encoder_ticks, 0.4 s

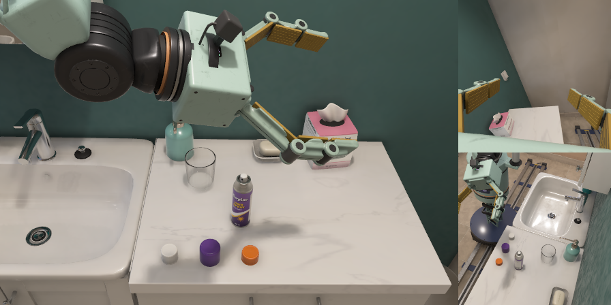R joints -33 18 133 -153 47 11, 772 357 458, 94 22 -27, 10 -91 -40, 176. Torso joints 154. Camera 596 -148 765, 3 76 -64, 100 -2 3
1667,2249,3559,306,2581,2173,176,154

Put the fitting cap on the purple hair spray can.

1663,2252,3559,326,2574,2151,136,154
